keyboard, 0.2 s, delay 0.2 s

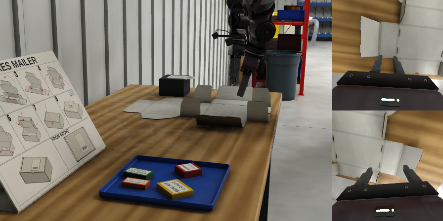R 269 282 1800, -7 99 -12, -3 11 99, 90. L 246 287 1466, -25 96 11, 25 -4 97, 30. Base. Camera 400, 0 23 97, 100 0 0

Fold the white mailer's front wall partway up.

R> a6 f1 s21 q7 j2 L> d29 f8 w12 i1 j7
